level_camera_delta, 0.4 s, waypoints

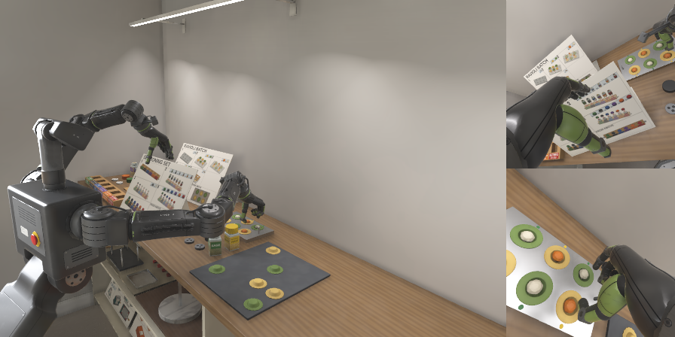R 11 582 1385, 1 100 1, 76 -1 65, 37, tips 15 10 115, 15 82 114, 6 43 74, -10 40 66, -22 39 59. L -367 327 1380, 0 100 0, -60 0 -80, 96, tips 15 12 123, 21 -106 124, 4 -106 125, -13 -107 122, -28 -104 102. Base. Camera 645, 1 25 97, 100 -3 0

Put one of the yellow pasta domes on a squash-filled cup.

R547511405500508500497t500502498i500499499m500500498r500501500l500500500 L500500500500500500500 B500500500
